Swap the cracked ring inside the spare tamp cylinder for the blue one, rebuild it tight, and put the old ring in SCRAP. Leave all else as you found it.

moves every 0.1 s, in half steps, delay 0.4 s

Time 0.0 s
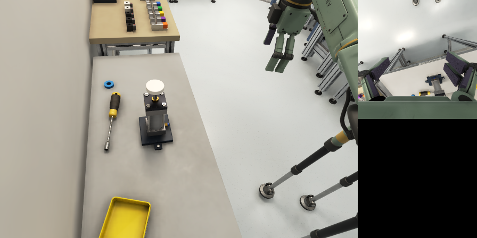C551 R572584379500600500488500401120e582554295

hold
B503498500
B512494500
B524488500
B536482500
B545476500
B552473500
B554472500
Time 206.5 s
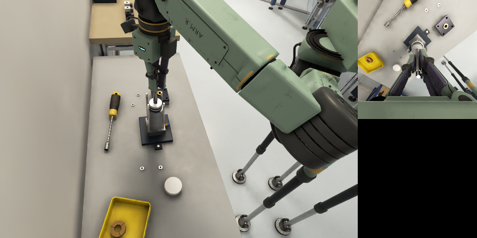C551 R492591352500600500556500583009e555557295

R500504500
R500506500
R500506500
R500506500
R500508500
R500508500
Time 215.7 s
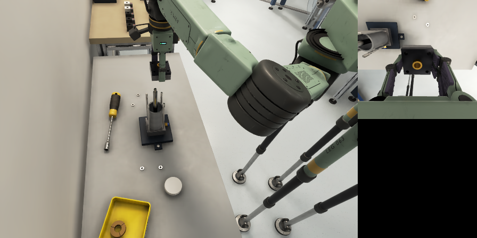C551 R493601384500600500481500598059e541553308

R496494407
R495504417
R496512445
R497514471
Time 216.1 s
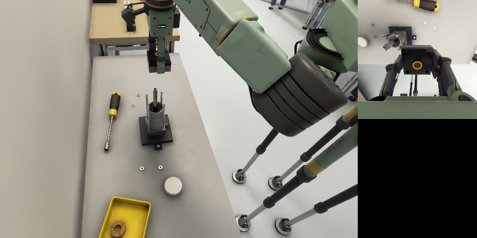C551 R493588371500600500481500598059e548551303

R500508491
R501502498
hold
hold
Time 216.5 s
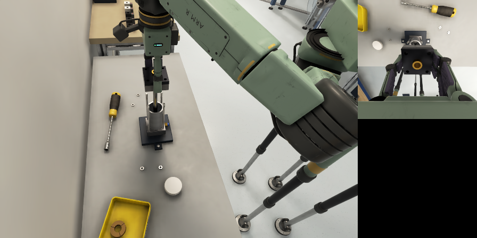C551 R491590353500600500480500598059e556555295

hold
R500498500
R500500500
R500504500
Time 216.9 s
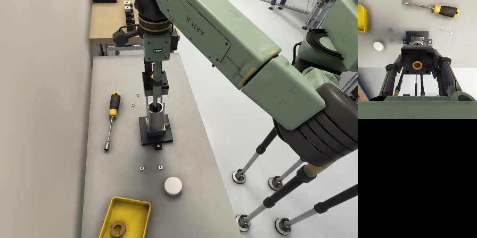C551 R492591353500600500480500598059e556555295

R500506500
R502508501
R502508501
R500508500
R500508500
R500508500
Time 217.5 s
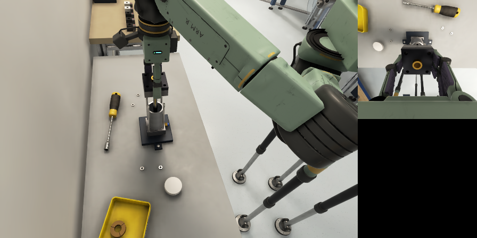C551 R491592353500600500480500598059e556556295

R500508500
R500508500
R502508501
R503508499
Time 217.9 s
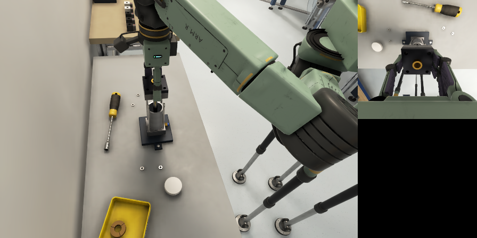C551 R492595353500600500481500598059e556557294

R501508498
R500508500
R500508500
R500508500
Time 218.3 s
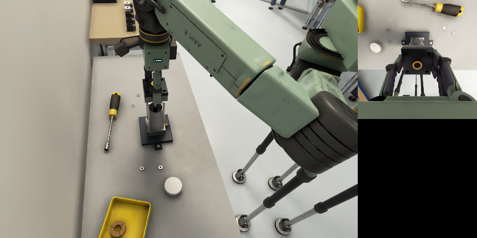C551 R492597353500600500480500598059e556558293

R500508500
R500506500
R500506500
R500508500e497514496
